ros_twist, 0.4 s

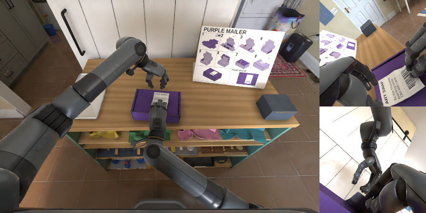R 525 8 947, 90 -13 -42, 42 -5 91, 0, tips 17 39 123, 24 51 125, 6 51 125, -12 46 119. L 623 13 975, 4 1 -100, -8 100 0, 30, tips 17 -24 124, 26 -70 125, 6 -70 125, -15 -71 121. Base. Head 0 53. Camera 124 0 1465, 61 0 -80, 0 -100 0

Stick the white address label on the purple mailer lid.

right_twist: {linear: {x: -0.005, y: 0.000, z: -0.007}, angular: {x: 0.00, y: 0.00, z: 0.00}}
right_gripper: {position: 0.000}
right_thumb: {thumb_x: 0.000, thumb_y: 0.000, thumb_z: 0.000}
right_index: {index_x: 0.000, index_y: 0.000, index_z: 0.000}
right_middle: {middle_x: 0.000, middle_y: 0.000, middle_z: 0.000}
right_ring: {ring_x: 0.000, ring_y: 0.000, ring_z: 0.000}
left_twist: {linear: {x: -0.011, y: -0.050, z: -0.103}, angular: {x: 0.00, y: -0.02, z: -0.02}}
left_gripper: {position: 0.030}
left_thumb: {thumb_x: 0.000, thumb_y: 0.000, thumb_z: 0.000}
left_index: {index_x: 0.000, index_y: 0.000, index_z: 0.000}
left_middle: {middle_x: 0.000, middle_y: 0.000, middle_z: 0.000}
left_ring: {ring_x: 0.000, ring_y: 0.000, ring_z: 0.000}
cmd_vel: {linear: {x: 0.000, y: 0.000}, angular: {z: 0.000}}
head: {pan: 0.00, tilt: 0.00}
